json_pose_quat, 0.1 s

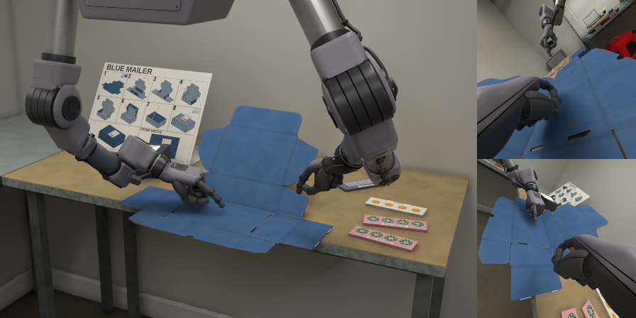R 221 -266 893, 5 12 -99, 61 79 12, 0, tips 33 79 94, 26 110 121, 5 40 64, -11 37 58, -27 36 55. L 247 54 802, 17 -36 -92, -21 90 -39, 0, tips 33 -78 94, 26 -110 122, 5 -41 64, -11 -37 59, -27 -36 55. Base. Camera -983 -657 1415, 85 42 -32, 44 -90 1
{"right": {"position": [0.221, -0.266, 0.893], "rotation": [0.004, 0.321, 0.945, 0.063], "gripper": 0.000, "thumb": [0.033, 0.079, 0.094], "index": [0.026, 0.110, 0.121], "middle": [0.005, 0.040, 0.064], "ring": [-0.011, 0.037, 0.058], "little": [-0.027, 0.036, 0.055]}, "left": {"position": [0.247, 0.054, 0.802], "rotation": [0.065, -0.121, 0.971, -0.193], "gripper": 0.000, "thumb": [0.033, -0.078, 0.094], "index": [0.026, -0.110, 0.122], "middle": [0.005, -0.041, 0.064], "ring": [-0.011, -0.037, 0.059], "little": [-0.027, -0.036, 0.055]}, "base": [0.000, 0.000, 0.000]}

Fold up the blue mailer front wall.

{"right": {"position": [0.182, -0.232, 0.878], "rotation": [0.031, 0.318, 0.943, 0.090], "thumb": [0.033, 0.078, 0.094], "index": [0.027, 0.110, 0.121], "little": [-0.027, 0.036, 0.054]}, "left": {"position": [0.261, 0.042, 0.792], "rotation": [0.058, -0.043, 0.977, -0.201], "thumb": [0.033, -0.079, 0.094], "index": [0.027, -0.110, 0.121], "little": [-0.027, -0.036, 0.054]}}
